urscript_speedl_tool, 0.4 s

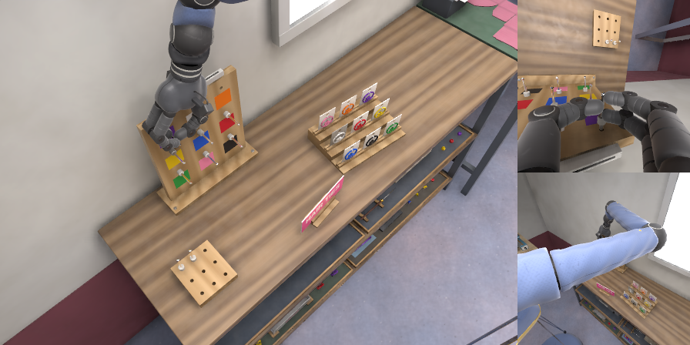R -225 775 602, -30 94 -19, -71 -35 -61, 0, tips 0 -11 158, 15 9 160, -15 8 160. Base. Camera 1069, -4 83 55, 100 5 0

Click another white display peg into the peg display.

speedl(in_tool([-0.028, -0.001, 0.000, 0.00, 0.00, 0.00]), a=5)
rq_move(255)
set_thumb([0.000, 0.000, 0.000])
set_index([0.000, 0.000, 0.000])
set_middle([0.000, 0.000, 0.000])
set_base([0.000, 0.000, 0.000])
